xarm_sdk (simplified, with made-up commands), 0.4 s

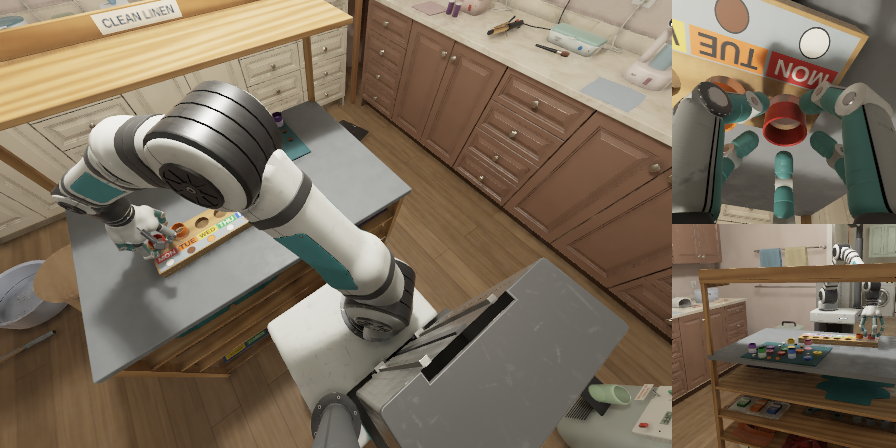R 550 367 66, 18 5 -98, 53 84 14, 51, tips 0 -33 147, 32 -10 146, 20 27 147, -20 27 147, -31 -10 147. Base. Camera -2 149 676, 43 -30 -85, -58 -82 0
arm.set_servo_cartesian([550.1, 367.4, 66.3, 172.0, 7.5, 146.8])
arm.set_gripper_position(273)
arm.move_thumb(0.0, -33.4, 147.0)
arm.move_index(32.3, -10.4, 146.4)
arm.move_middle(19.5, 26.7, 146.9)
arm.move_ring(-19.8, 27.2, 147.0)
arm.move_little(-30.6, -10.1, 147.0)
base.move(0.0, 0.0, 0.0)

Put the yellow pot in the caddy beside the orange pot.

arm.set_servo_cartesian([555.4, 355.4, 91.4, 172.0, 8.0, 146.3])
arm.set_gripper_position(288)
arm.move_thumb(0.0, -34.7, 147.0)
arm.move_index(33.6, -10.5, 146.4)
arm.move_middle(20.3, 28.1, 146.9)
arm.move_ring(-21.1, 28.6, 147.1)
arm.move_little(-32.6, -10.9, 147.0)
